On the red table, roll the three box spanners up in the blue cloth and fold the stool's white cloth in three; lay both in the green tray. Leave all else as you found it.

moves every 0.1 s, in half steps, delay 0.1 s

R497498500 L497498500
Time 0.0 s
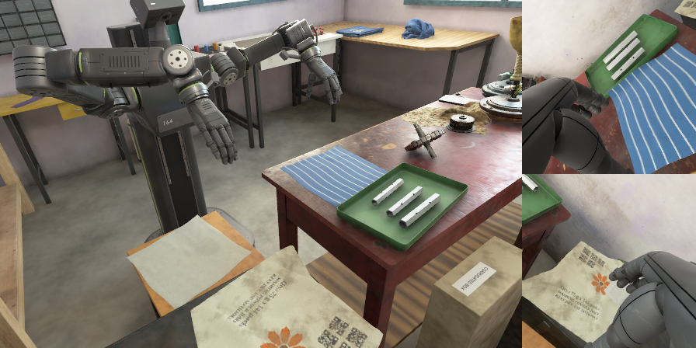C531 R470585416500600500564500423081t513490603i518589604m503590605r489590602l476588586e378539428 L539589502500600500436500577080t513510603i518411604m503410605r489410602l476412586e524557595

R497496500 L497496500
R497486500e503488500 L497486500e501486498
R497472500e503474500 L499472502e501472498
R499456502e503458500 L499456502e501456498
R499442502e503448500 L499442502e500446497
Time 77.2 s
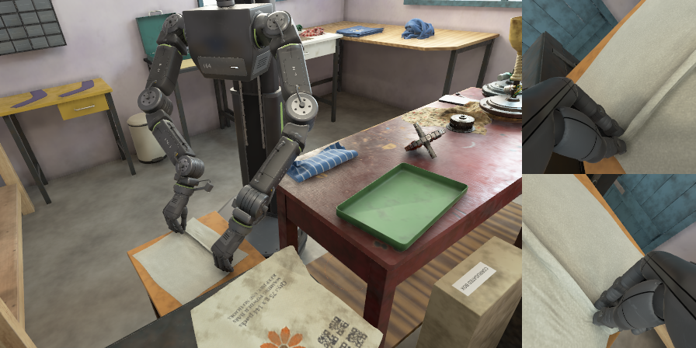C531 R422672452500600500443500418000t512534606i517544606m503543606r490538602l476540591e399594530 L462672413500600500582501557000t512469606i518459605m503459606r490462602l477461592e520591476

hold
R497502503
L500502503
Rt501519494
hold
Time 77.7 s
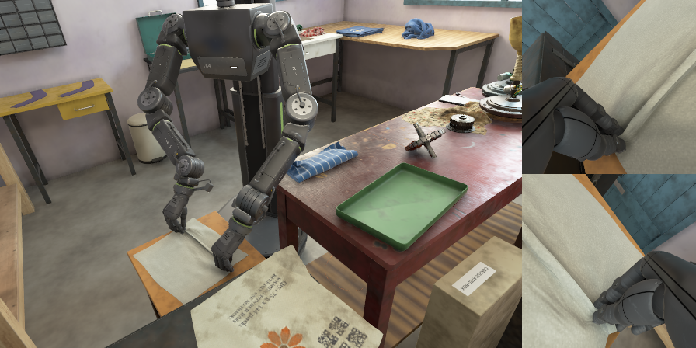C531 R422672452500600500443500418000t513534606i519543606m503543607r490538602l476540591e399594530 L462672413500600500582500557000t513468606i518458606m503459605r490462602l477461592e520591476

L500500503
Rm501493497
hold
L500502503
hold
R500502503
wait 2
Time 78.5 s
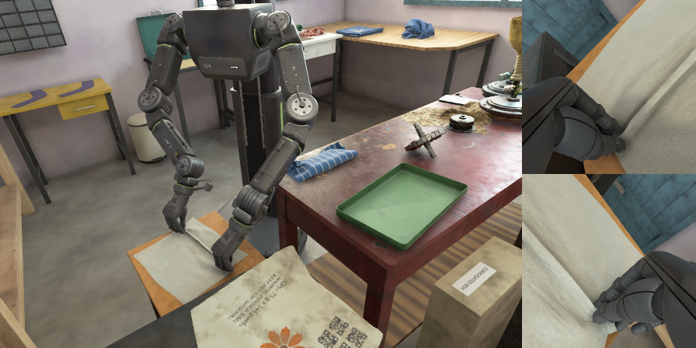C531 R422672453500600500443500418000t513534606i519543606m504543607r490538602l476540591e399594530 L462672413500600500582500557000t512468606i518458606m503459605r490462602l477461592e520591476

hold
R499486502 L500486503
R499472502 L499472504
R500454500 L497454503
R502446501 L499444504
R503446503 L498444506
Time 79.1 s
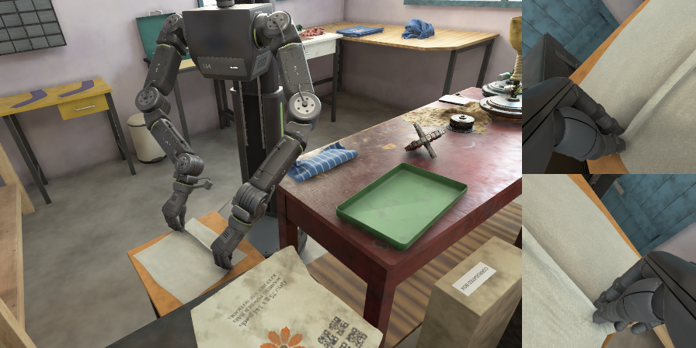C531 R422668452500600500443500418000t513534606i519543606m504542607r490538602l476540591e396592530 L462669413500600500582500557000t512468606i518458606m503459605r490462602l477461592e525589475

R500456503 L498452506
R502470501 L499468504
R499484502
hold
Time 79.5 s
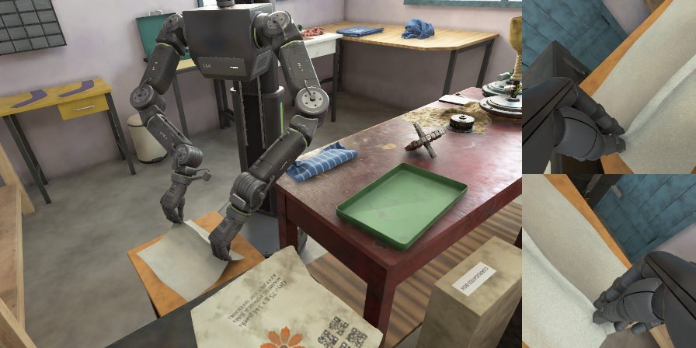C531 R423661452500600500443500418000t513534606i519543606m504542607r490538602l476540591e393591529 L462662413500600500582500557000t512468606i518458606m503459605r490462602l477461592e528586474

hold
hold
R499478502 L497476503
R499456502e482480493 L497450503
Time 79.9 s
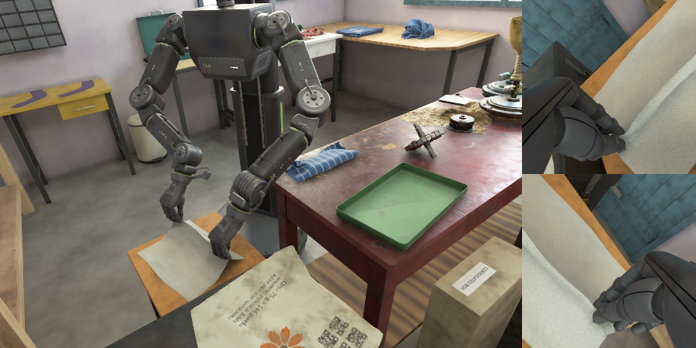C531 R423661452500600500443500418000t513534606i519543606m504542607r490538602l476540591e393590529 L462661414500600500582500557000t512468606i518458606m503459605r490462602l477461592e529586474

R496424505500498500500e464468493 L495416509501500498500
R491402514501496498500e447460498 L492394522
R477392530504488498500e423456511 L483386546504498498500
R464390546505480497500e402440520 L472390571507498498500
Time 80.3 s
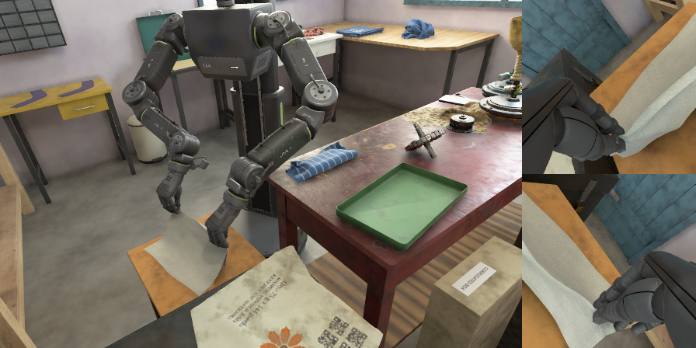C531 R421648454501600500445500417000t513534606i519543606m504542607r490538602l476540591e385585529 L460647416500600500582500557000t512468606i518458606m503459605r490462602l477461592e535580473

R452396561507472495500e387416526 L465398588510496498500
R444400570509468492500e382400535 L461404597511496496500
R442404576511466491500e387400549 L459406602511496496500
R440406578511466491500 L460408604512496495500
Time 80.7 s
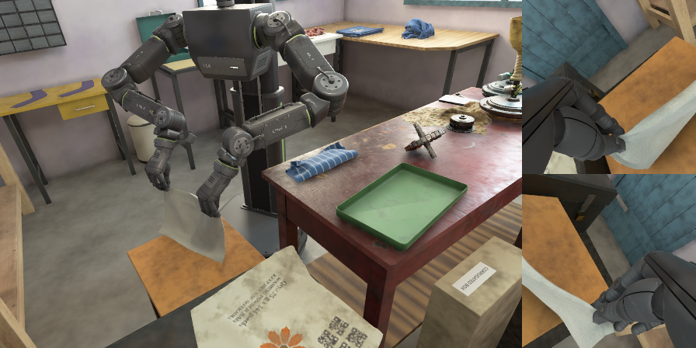C531 R413630464504600504460506408000t513534606i519543606m504542607r490538602l476540591e368572534 L454630431502600506580495559000t512468606i518458606m503459605r490462602l477461592e540576472

R440406578511466491500 L458408606512498495500
R440406578509464492500 L458408606511498493500
R440406578509464492500 L460408604509498495500
R440404578509464492500 L460408604511498496500e471468476
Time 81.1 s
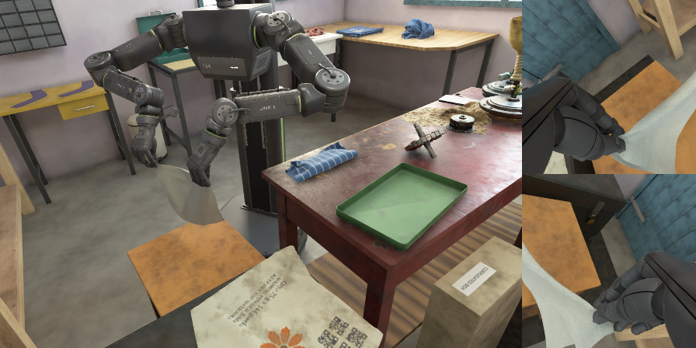C531 R405618475506599509476510404000t513534606i519543606m504542607r490538602l476540591e354561547 L449618446504599510579490560000t512468606i518458606m503459605r490462602l477461592e539573470

R440406578509464492500 L460408604511498496500e463448466
R442404576511464491500 L460408604512498495500e456426458
R442406576511466491500 L460410604512496495500e449416458
R441406573509466492500 L461410603512496495500e440404460
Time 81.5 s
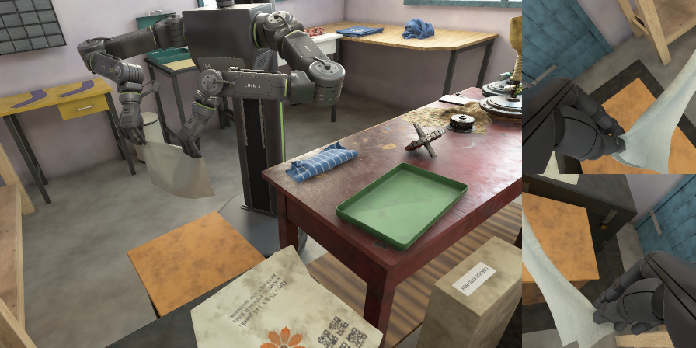C531 R396604487508598515495516401000t513535606i519543606m504543607r490538602l476540591e345551562 L442604461506599516578486561000t512468606i518458606m503459605r490462602l477461592e534564465

R444410570509468492500 L462412601512496495500e436394465
R451418566508470494500 L465418596509498495500e432388472
R461432553508474494500 L470430579509498495500e443398478
R471450538507480495500 L478448560e454416490
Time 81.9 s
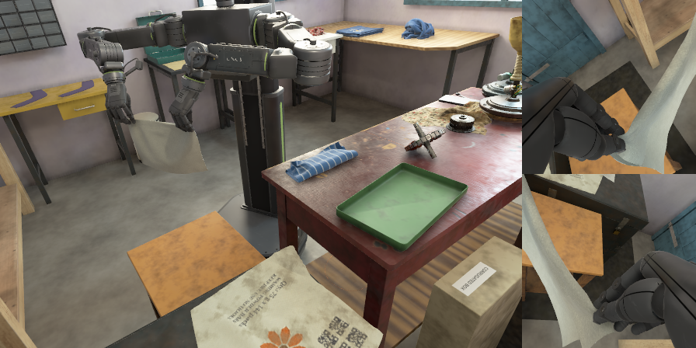C531 R388591497509597521511520403000t513535606i519543606m504543607r490538602l476540591e342545575 L437591476508598521577481561000t512468606i518458606m503459605r490462602l477461592e525548460

R482470524 L488468537e470446496
hold
hold
R502496501
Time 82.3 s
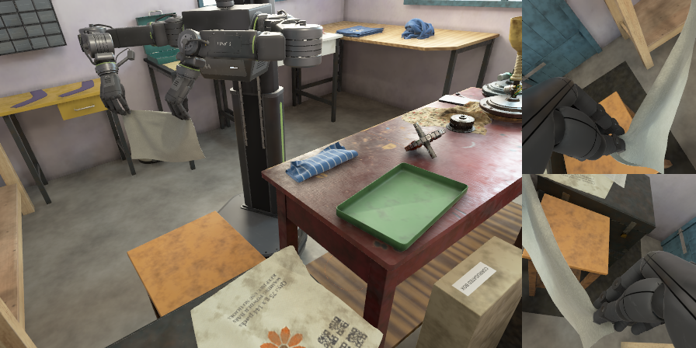C531 R385587500509597523517521404000t513535606i519543606m504543607r490538602l476540591e342544579 L435587481509597523576479561000t512468606i518458606m503459605r490462602l477461592e521541460

hold
hold
hold
hold
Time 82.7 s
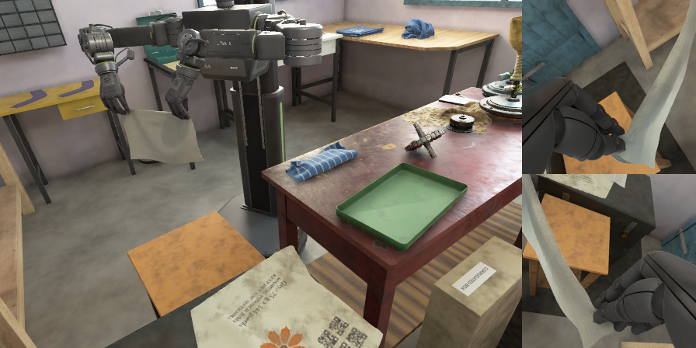C531 R385587500509597523517522404000t513535606i519543606m504543607r490538602l476540591e342544578 L435587481509597523576479561000t512468606i518458606m503459605r490462602l477461592e521541460

hold
R504498501 L504500501
hold
hold
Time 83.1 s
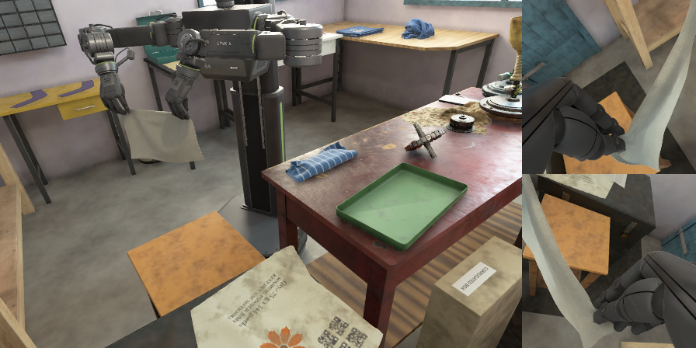C531 R385587500509597523516522404000t513535606i519543606m504543607r490538602l476540591e342544578 L435587481509597523576479561000t512468606i518458606m503459605r490462602l477461592e521541460

hold
R502500501
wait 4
R502492501e501492498 L502492501e497494500
R502480501e501478498 L502480501e497482500
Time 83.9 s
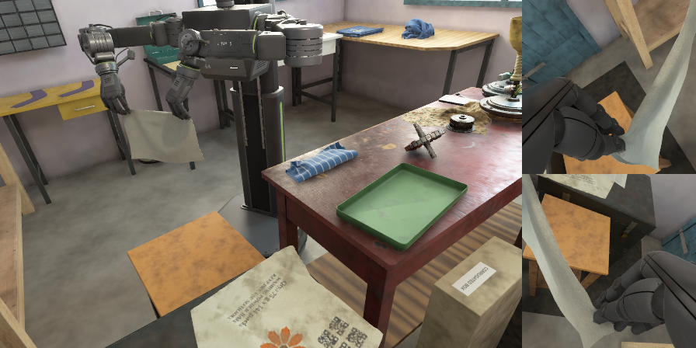C531 R385587500509597523517522404000t513535606i519543606m504543607r490538602l476540591e342544578 L435587481509597523576479561000t512468606i518458606m503459605r490462602l477461592e521541460

R502466501e501464498 L502466501e498468499
R502460501e501458498 L502460501e500460500
R503464503e501466498 L502466501e500464500
Re500478497 Le500478500
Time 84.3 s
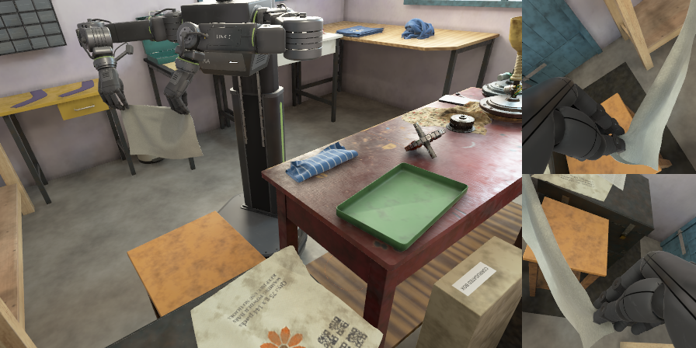C531 R385582500509597523517522404000t513535606i519543606m504543607r490538602l476540591e342538578 L435582481509597523576479561000t512468606i518458606m503459605r490462602l477461592e521535460

L502490501
hold
hold
R502498501
hold
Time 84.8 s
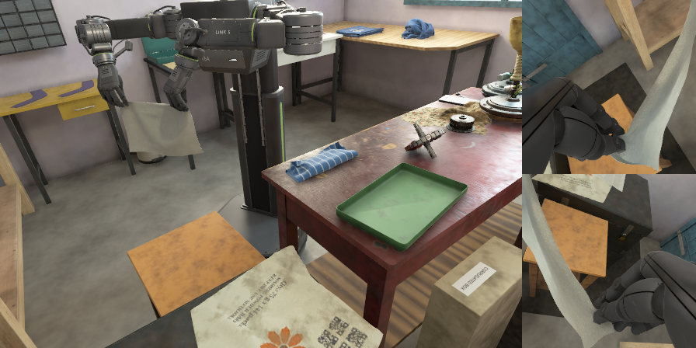C531 R385581500509597523517522404000t513535606i519543606m504543607r490538602l476540591e342537578 L435581481509597523576479561000t512468606i518458606m503459605r490462602l477461592e521534460

hold
B500500502
B501501508
B502503517
B503506527
B503508537
